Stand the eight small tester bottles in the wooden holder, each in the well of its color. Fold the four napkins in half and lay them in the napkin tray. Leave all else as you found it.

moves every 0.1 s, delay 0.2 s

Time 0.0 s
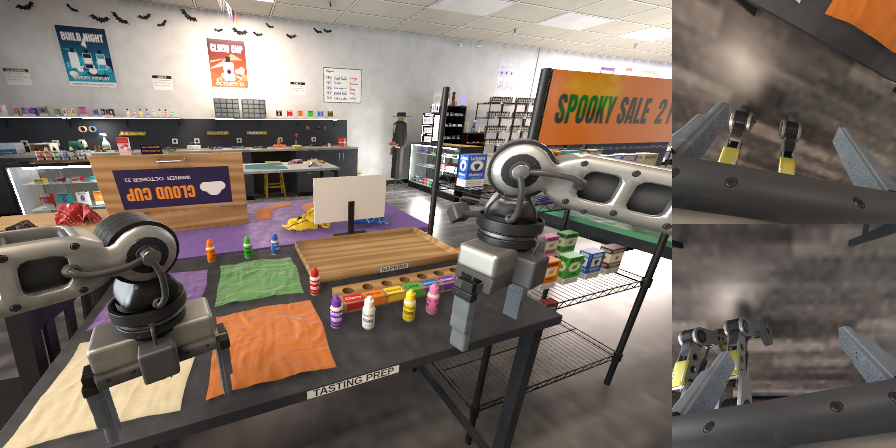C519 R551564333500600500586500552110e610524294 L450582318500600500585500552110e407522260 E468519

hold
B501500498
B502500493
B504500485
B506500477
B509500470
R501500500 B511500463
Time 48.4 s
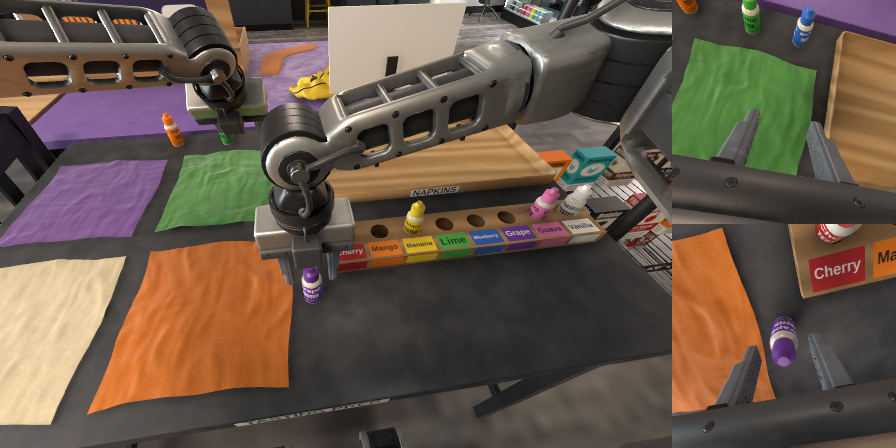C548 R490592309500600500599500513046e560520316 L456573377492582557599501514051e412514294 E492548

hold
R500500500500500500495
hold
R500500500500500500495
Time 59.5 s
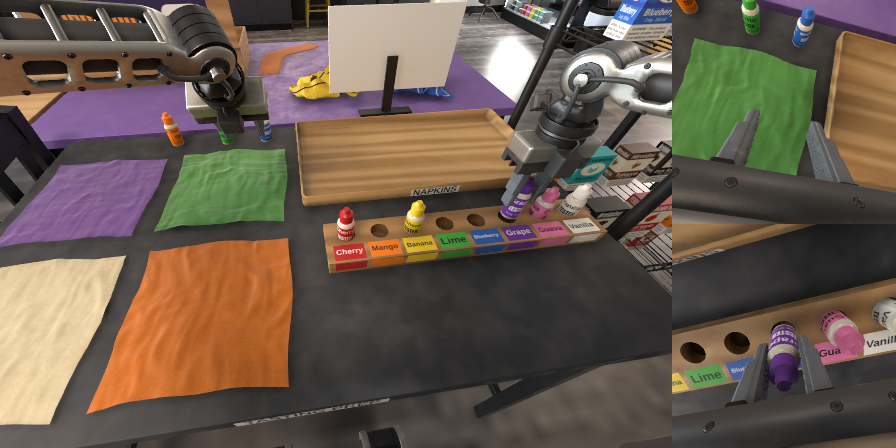C548 R581589346500600500599500513029e615524284 L456572377492582557599501514051e412514294 E492548

R500508499
R500509500
R501509500
R500508500
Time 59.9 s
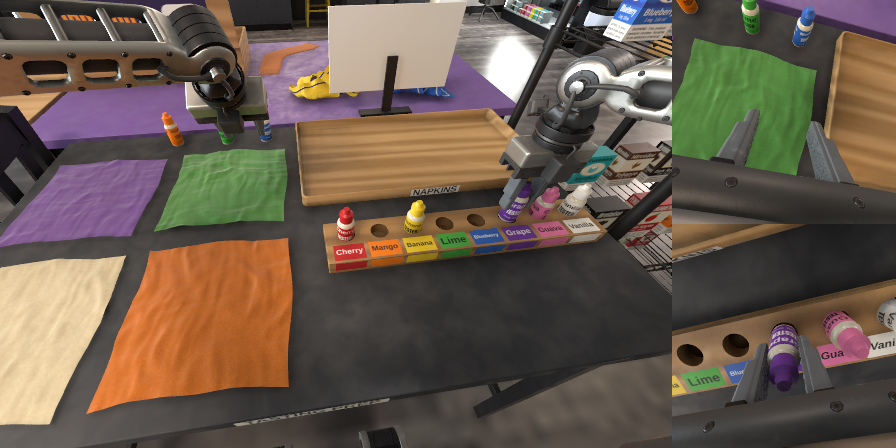C548 R581592346500600500599500513029e615525284 L456572377492582557599501514051e412514294 E492548

R500507500
R500506500
R500504501
hold
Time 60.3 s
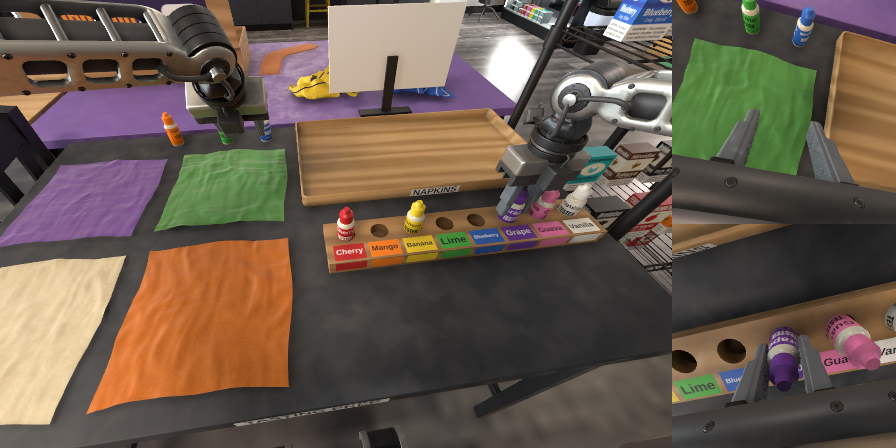C548 R581596346500600500599500513029e615526284 L456572377492582557599501514051e412514294 E492548

R500501500
hold
hold
R500501500500500500514
hold
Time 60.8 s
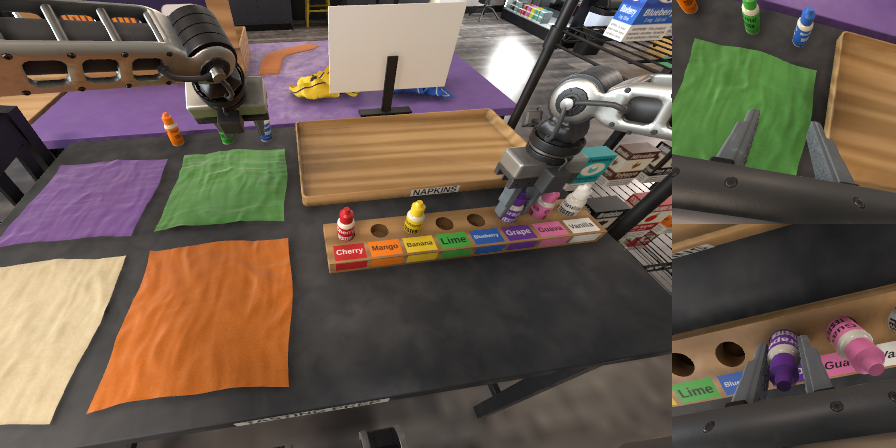C548 R581596346500600500599500513029e615526285 L456572377492582557599500514051e412514294 E492548

hold
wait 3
R500496500
R500491500
R500483500
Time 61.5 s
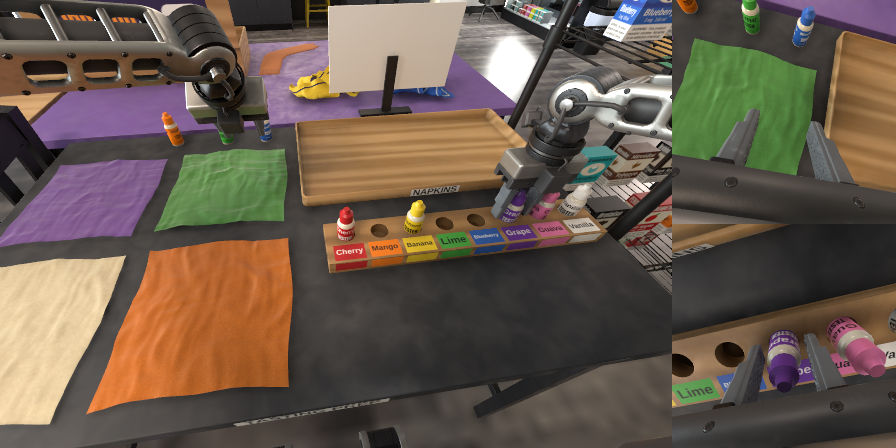C548 R581596346500600500599500513043e615526285 L456572377492582557599501514051e412514294 E492548

R500475500
R500467500
R500462499
R499463494499501500500e502488495
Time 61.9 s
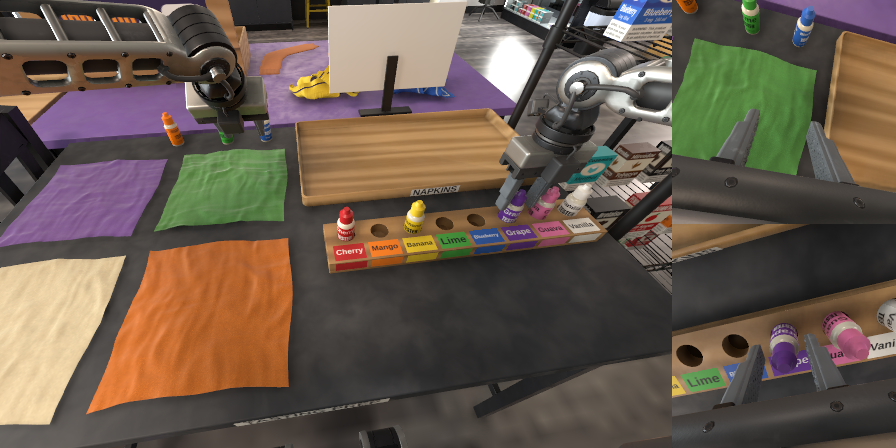C548 R581586346500600501599500513043e616524283 L456572377492582557599501514051e412514294 E492548

R498467486499503500503
R497477474500506500500
R496487464500508500500
R496493458500509500500
